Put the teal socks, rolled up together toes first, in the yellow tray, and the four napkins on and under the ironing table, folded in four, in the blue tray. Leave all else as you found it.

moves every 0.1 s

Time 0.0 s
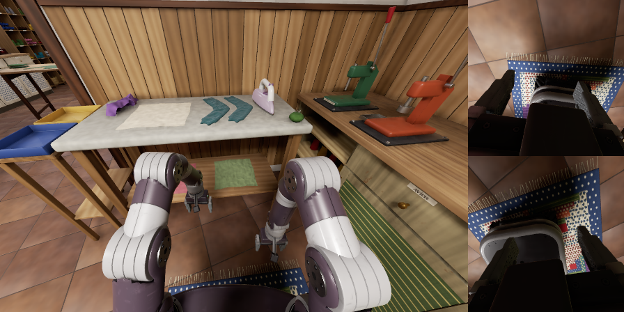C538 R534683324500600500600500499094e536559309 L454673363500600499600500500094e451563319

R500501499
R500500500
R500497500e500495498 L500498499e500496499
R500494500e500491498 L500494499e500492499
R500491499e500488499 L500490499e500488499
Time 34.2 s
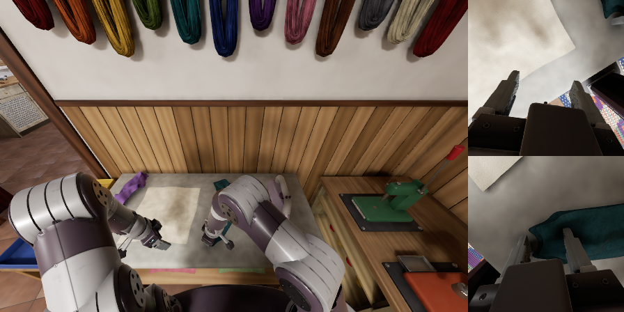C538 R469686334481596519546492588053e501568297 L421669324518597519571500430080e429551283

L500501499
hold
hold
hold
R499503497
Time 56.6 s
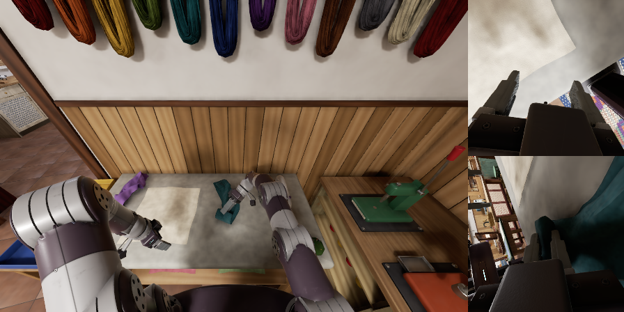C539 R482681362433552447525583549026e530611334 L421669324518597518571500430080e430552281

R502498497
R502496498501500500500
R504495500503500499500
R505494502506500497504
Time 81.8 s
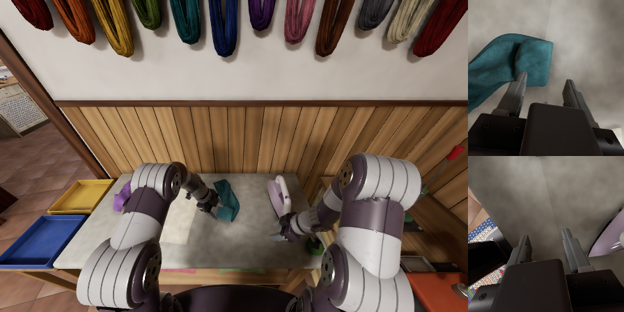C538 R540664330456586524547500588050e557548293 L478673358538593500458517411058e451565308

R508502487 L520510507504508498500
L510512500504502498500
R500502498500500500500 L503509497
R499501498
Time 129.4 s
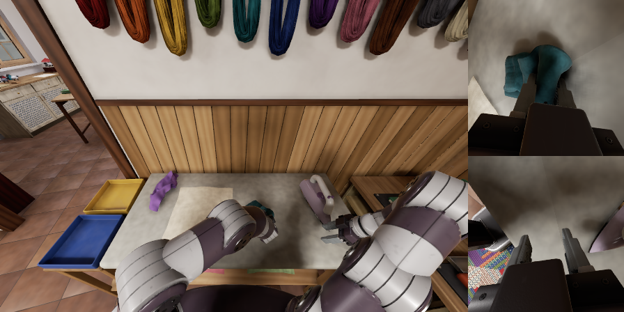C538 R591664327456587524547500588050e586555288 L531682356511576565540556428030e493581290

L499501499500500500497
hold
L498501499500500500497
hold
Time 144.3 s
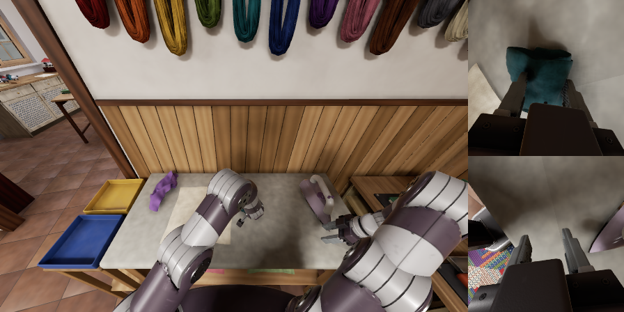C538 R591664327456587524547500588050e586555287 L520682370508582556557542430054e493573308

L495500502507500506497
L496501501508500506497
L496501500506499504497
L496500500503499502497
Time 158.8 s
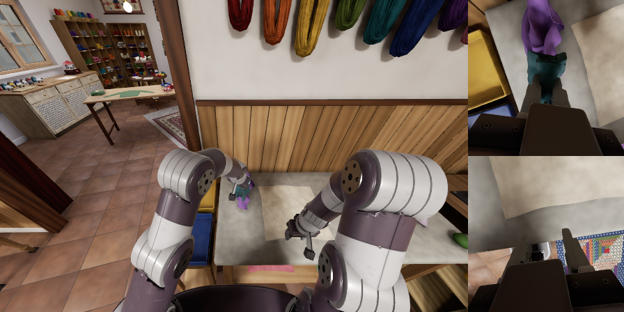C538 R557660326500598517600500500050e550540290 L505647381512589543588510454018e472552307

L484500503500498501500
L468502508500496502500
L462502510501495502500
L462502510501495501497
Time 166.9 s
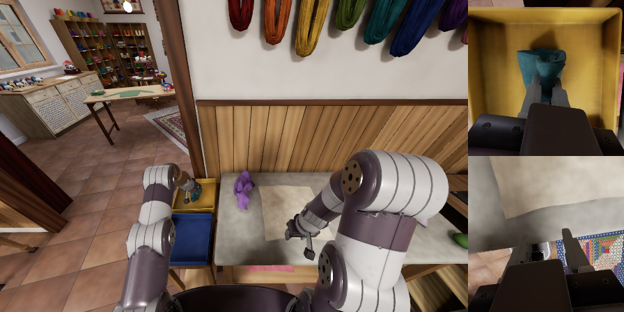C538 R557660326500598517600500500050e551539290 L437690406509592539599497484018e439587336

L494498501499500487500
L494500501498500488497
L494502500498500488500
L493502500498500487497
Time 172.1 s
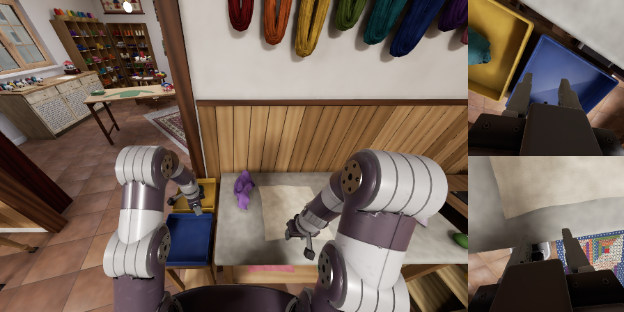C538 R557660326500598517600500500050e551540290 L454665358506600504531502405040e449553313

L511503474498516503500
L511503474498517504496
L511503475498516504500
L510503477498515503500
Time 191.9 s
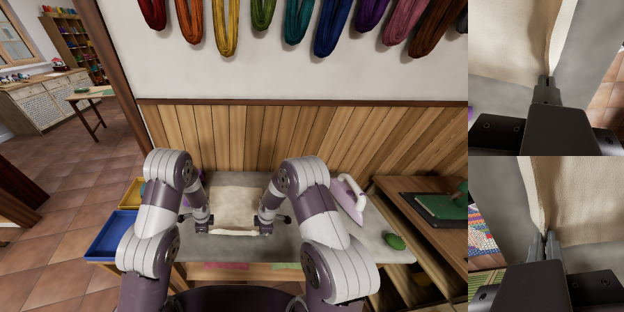C538 R530681339500600501500499600008e536560310 L463681339499600500499500400002e462558315

R501478491 L502478492
R501474488 L502474488
R502472486 L502472486
R502473486499500500500 L501473485
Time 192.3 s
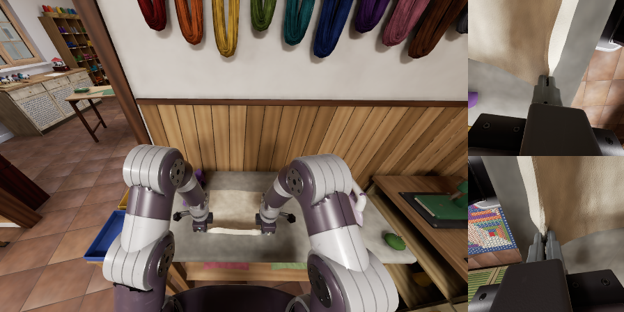C538 R530669334500600501500499600008e538552301 L463670335499600500499500400002e460550305

R501477489 L501476488
R501480493 L501480492
R502482494 L502482494
R502484495 L502483495
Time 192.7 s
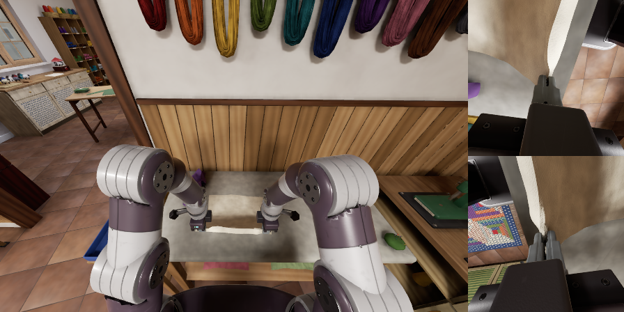C538 R530660331500600500500500600008e539546292 L464661331499600500499500400002e459543296

R501489502 L501488502
R501495510 L501495510
R501499516 L501499515
R502500517 L502499517
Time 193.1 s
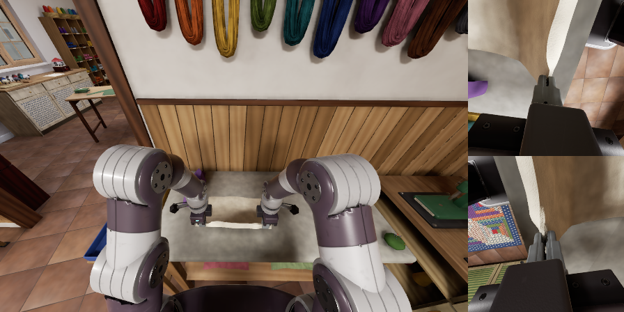C538 R530658337500600500500500600008e539545292 L463658336499600499499499400002e459543295

R502501516 L502500517
R501502517 L501502518
R501504518 L501504518
R501504518 L501504518
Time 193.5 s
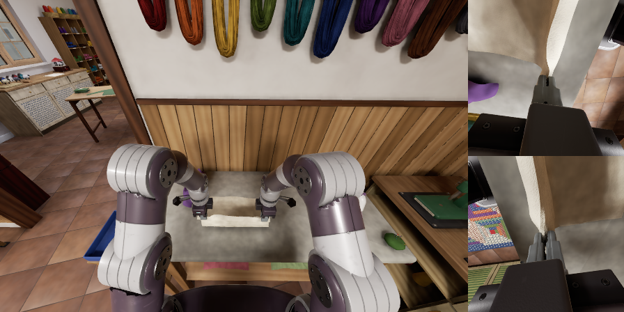C538 R530659345500600499500501600008e539548298 L464659345499600499499499400002e459546300

R501503511 L501502511
hold
R502500498
hold
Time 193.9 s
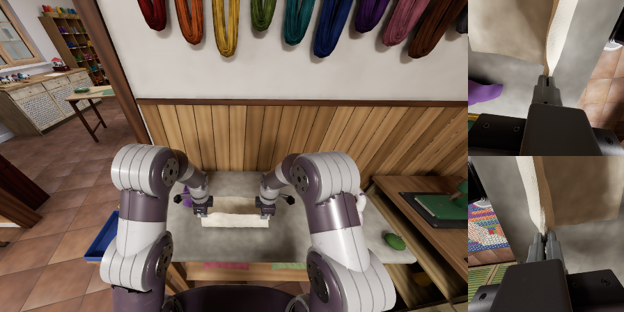C538 R530659346500600500500500600008e539549300 L463659347499600500499500400002e459547302

hold
R501501499
hold
R501501498 L502501499
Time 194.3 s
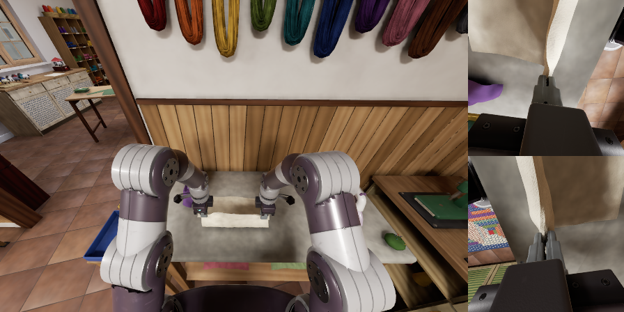C538 R530659346500600500500500600008e539549299 L464660347499600500499500400002e459547302

hold
L501500499
hold
hold
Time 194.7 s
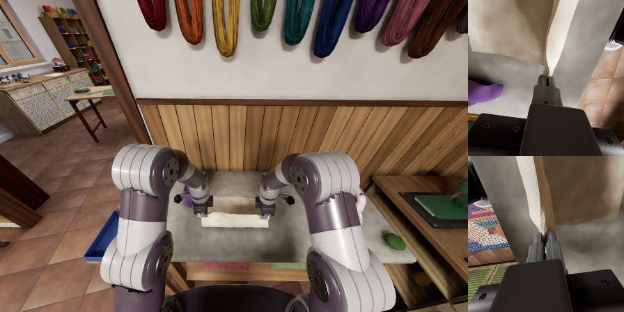C538 R530659346500600500500500600008e539549299 L464660347499600500499500400002e459547302

hold
hold
R505504507498500501500 L505504508498499500500
R507508515497500500500 L507507519497499499500
R508510520496500500500 L508509524496500499500
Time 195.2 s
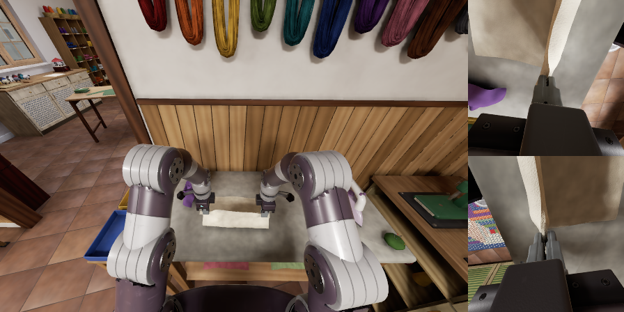C538 R532661351500600496500504600008e539552304 L465662353500600496500496400002e459550307

R508510520496500500500 L508509524496500500500
R505510518 L505510520
R503510516 L502510517
R501510516 L501510516
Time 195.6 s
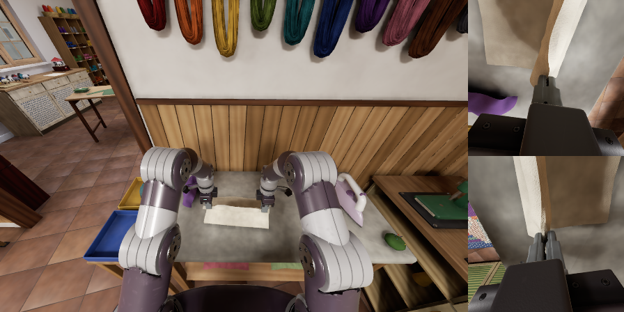C538 R533665359500600493500507600008e540558311 L467666361500600493500493400002e461557314

R501511516 L501510516
R501511517 L501511517500500500500
R501512517 L501512518
R501515518 L501515517
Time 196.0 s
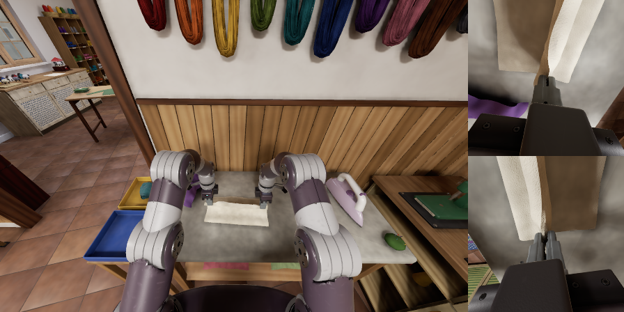C538 R533671367500600493500507600008e540564318 L467671369500600493500493400002e461564320

R501518518 L501518517
R501520518 L501520518
R501520517 L501520517
R501518513 L501517514
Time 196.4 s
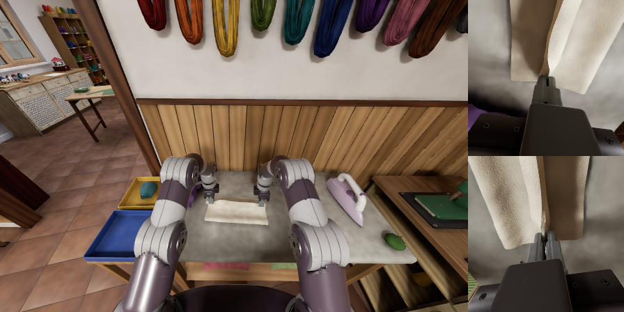C538 R533679375500600493500507600008e539574324 L467679377500600492500492400002e461574327

R501516509 L501515510
R501514507 L501514507
R501513507 L501513506
R501509504 L501508504
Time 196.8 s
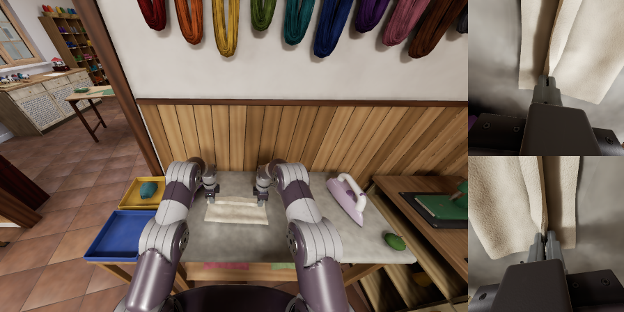C538 R533685379500600493500507600008e539581328 L467685381500600493500493400002e461581330

hold
hold
hold
R501499498500500500508 L501500497500500500514
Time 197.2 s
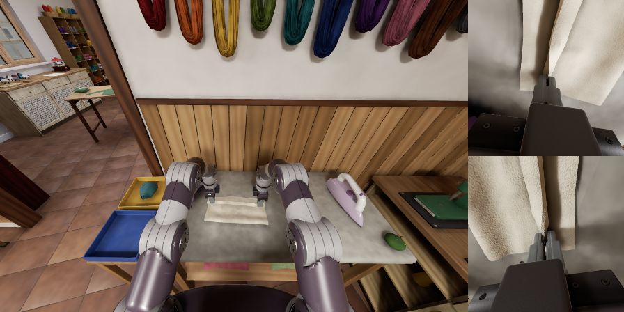C538 R533685379500600493500507600008e539582328 L467685381500600493500493400002e461582331

R501498498500500500524 L501500498500500500530
R501498500 L500499499
R501499501500500500514 L500498501500500500514
R501500502502500500500 L501499502502500500500
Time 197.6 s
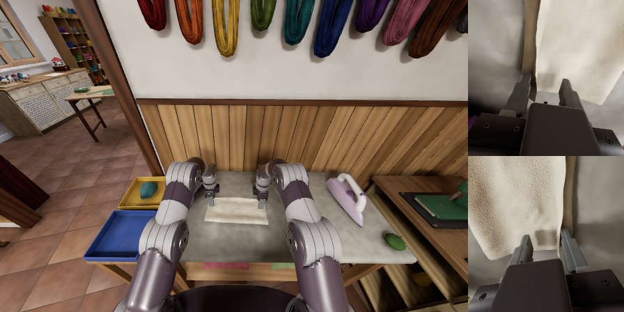C538 R533684380500600493500507600046e539582329 L466685382500600493500493400046e461582331

R501500502503500500500 L501500502504500500500
L501499501
R501500499501500500500 L501499499
hold
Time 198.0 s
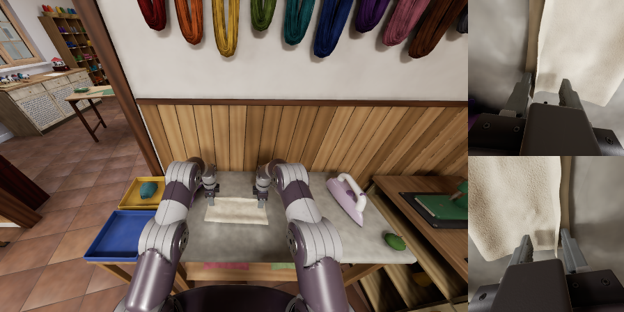C538 R533684381500600496500504600046e539581328 L467685383500600496500496400046e461581330

hold
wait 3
R501499497 L501499497
hold
hold
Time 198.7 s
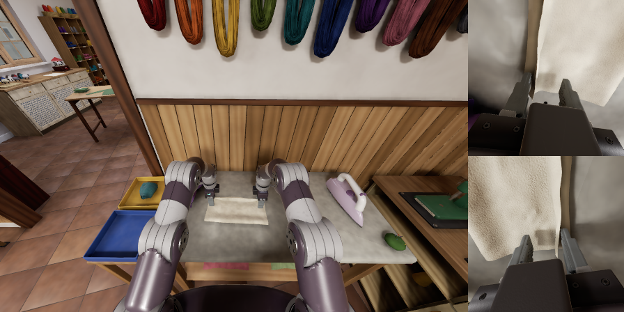C538 R533684380500600496500504600046e539581328 L467685383500600497500497400046e461581330

hold
R502502503503500501500 L501502504503500501500
R501503508505500501500 L501502509505500501500
R501503510506500500500 L501502510506500500500
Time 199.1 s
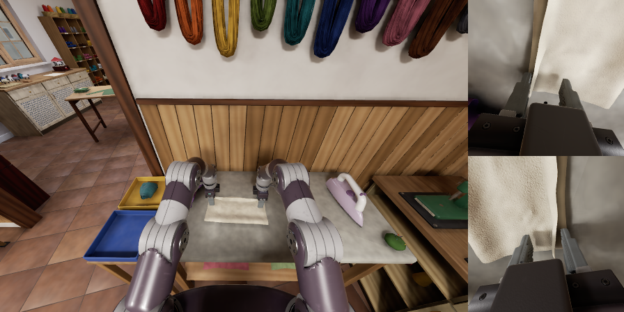C538 R533685382499600500500500600046e539581328 L467685385500600500500500400046e461582330

R501503511507500500500 L501502511506500500500
R501502511506500500500 L501502511505500501500
R501501511504500500500 L501501511504499501500
R501501512504500500500 L501501511504500500500
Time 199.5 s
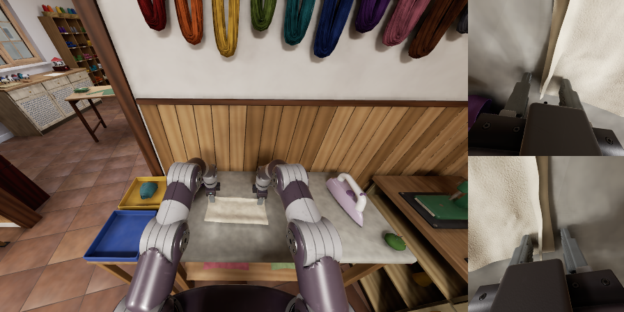C538 R534686388500600507500493600046e539583329 L467686390499600507500507400046e461583331

R501501512504500500500 L501501511504500500500
R501500509 L501500510503500500500
R501500506502500501500 L501499507502500500500
R501500506 L500499506
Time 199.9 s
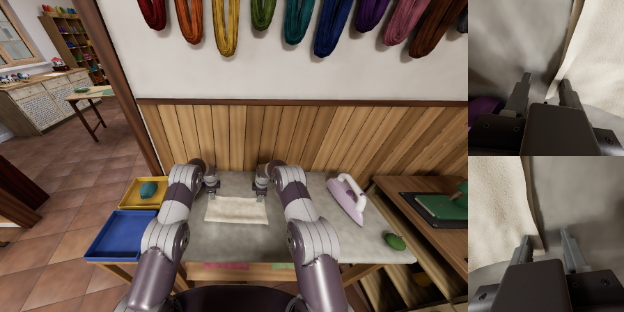C538 R534686393500599511500489599046e539585330 L467686395500599511500511401046e461586332

R501499506502500500500 L501498505502500500500
R501492503 L501492503502500500500
R501485498502500500500 L501485498502500500500
R501478490501500500500 L501478490
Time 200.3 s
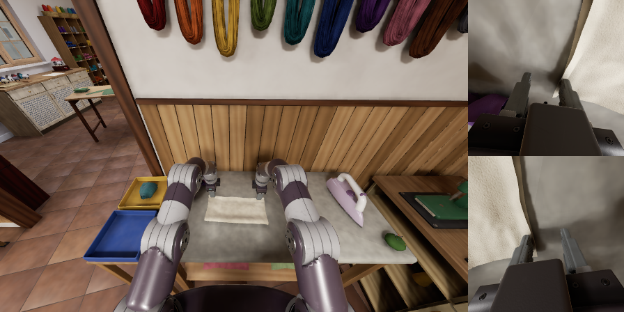C538 R534683394500599513500487599046e539583329 L467683397500599513500513401046e461584331

R501474483499500500500 L501474483499500501500
R501472480498500500500 L501472480497500501500
R502474481497500500500 L501474481497500500500
R502484488 L501484487
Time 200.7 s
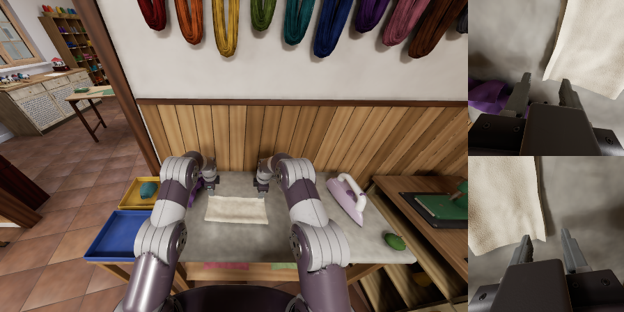C538 R533671388500599512500488599046e540572324 L467672390500599511500511401046e461573326

R501495494
hold
R501501499
hold
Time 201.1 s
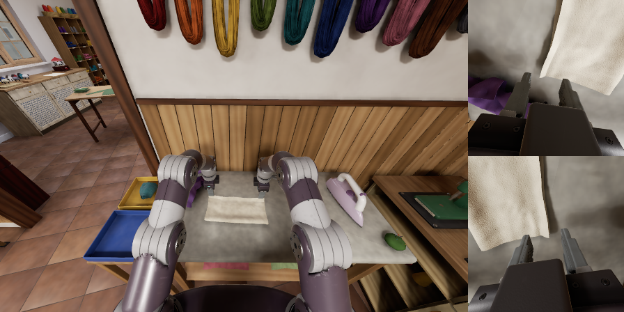C538 R533670387500599511500489599046e540571323 L467671389500599511500511401046e461572325

L501499497
R504500496500504501500 L500498494500496500500
R508501494499511502500 L498498488499489499500
R511501492498516502500 L497497483499484498500
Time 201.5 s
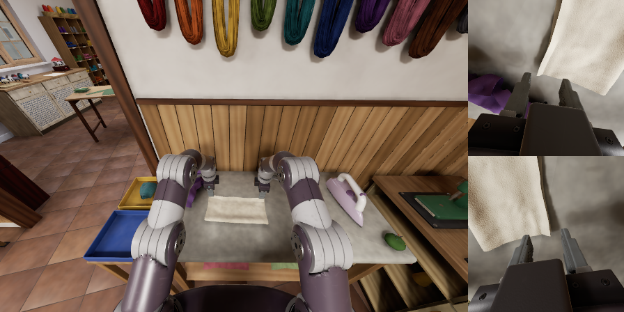C538 R535670386500599510508490599046e541571322 L466670387500599510507510401046e461570324

R512502492498517502500 L496497481498483497500
R512501492498517502500 L495496481498483497500
R511501492498517502500 L495497481498483498500
R511501492498517502500 L496497481498483498500
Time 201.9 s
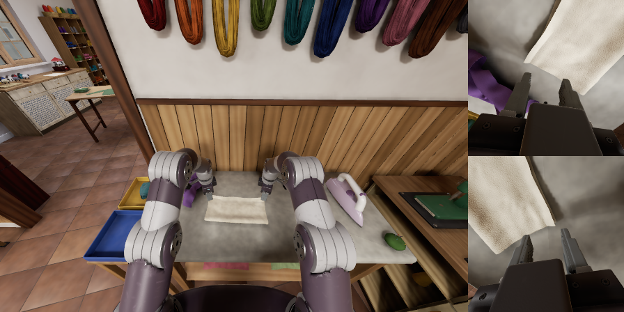C538 R539671383499600507533494594046e543570322 L464669380501600508533507406046e459565321

R512502492498517502500 L496497481498483498500
R512502491498517502500 L496496482498483497500
R512501491499517502500 L496497482498483497500
R511501492499517502500 L496497482498483498497
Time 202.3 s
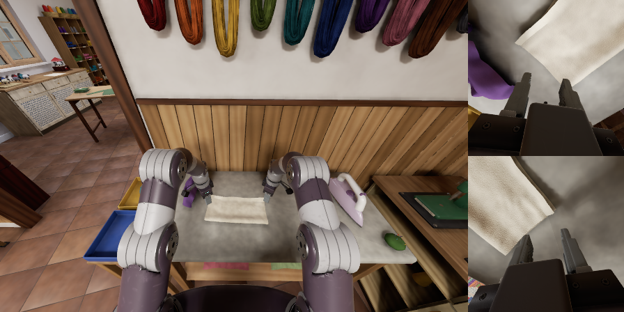C538 R544671380497600505557497582046e546569321 L461667372504600506556503417046e457560317

R511502492498517502500 L496496481498483498497
R512502492498517502500 L496497481499483498500
R513502492498517501500 L496499481500482499500
R514502492498517501497 L495500481500482500500
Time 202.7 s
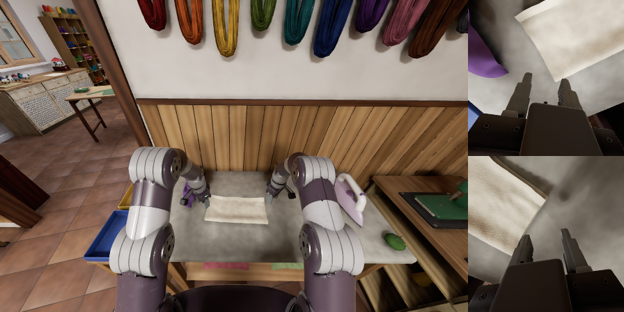C538 R549672377496600503576501565046e549569321 L459666365505600506576500435043e455556313

R514503492498517501500 L495500482500483500500
R513504493498517501500 L496500482500483500500
R513504493498517501500 L496500482500483500500
R514503492498518501500 L496500481500483500500
